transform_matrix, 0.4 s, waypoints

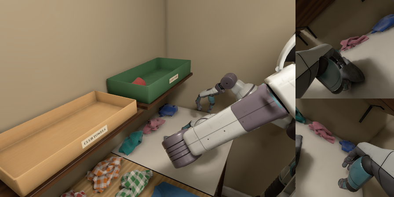R 500 -297 907, 6 0 -100, 100 0 6, 40, tips 21 28 153, 30 88 155, 6 88 155. L 486 -78 810, 35 11 -93, -89 -28 -37, 41, tips 22 -30 152, 30 -91 154, 6 -93 154. Base. Camera 81 824 1518, 57 -71 -41, -79 -61 -5
right matrix: 0.002 0.998 0.055 0.500 1.000 -0.002 0.005 -0.297 0.005 0.055 -0.998 0.907; gripper: 0.040; thumb: 0.021 0.028 0.153; index: 0.030 0.088 0.155; middle: 0.006 0.088 0.155
left matrix: 0.299 -0.889 0.348 0.486 -0.954 -0.278 0.112 -0.078 -0.003 -0.365 -0.931 0.810; gripper: 0.041; thumb: 0.022 -0.030 0.152; index: 0.030 -0.091 0.154; middle: 0.006 -0.093 0.154
base: 0.000 0.000 0.000

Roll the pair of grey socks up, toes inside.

right thumb: 0.022 0.029 0.153
left matrix: 0.300 -0.887 0.351 0.487 -0.954 -0.277 0.114 -0.077 -0.004 -0.369 -0.929 0.808; gripper: 0.031; thumb: 0.022 -0.036 0.152; index: 0.030 -0.086 0.154; middle: 0.006 -0.088 0.154
